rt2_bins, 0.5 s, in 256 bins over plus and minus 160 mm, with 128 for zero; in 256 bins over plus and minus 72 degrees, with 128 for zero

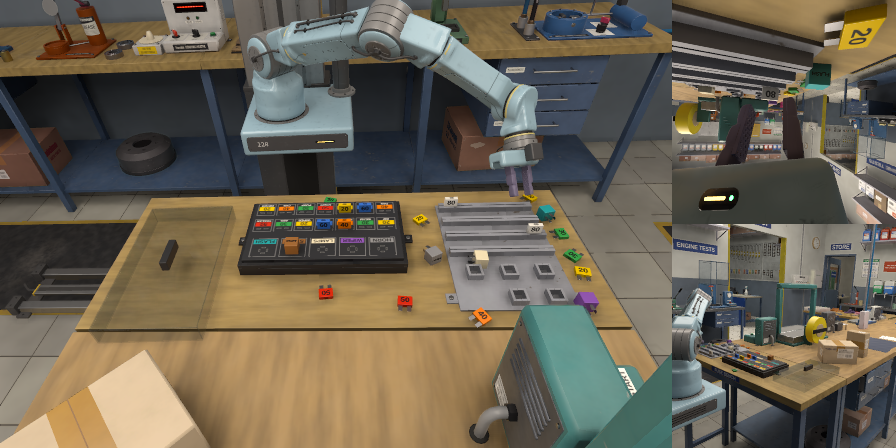R 499 586 922, 67 10 -74, -37 90 -22, 33. Base. Camera 1229 185 1485, -75 -3 -66, 1 100 -5

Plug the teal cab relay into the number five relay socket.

0 127 169 116 144 141 112 137 128 128 128
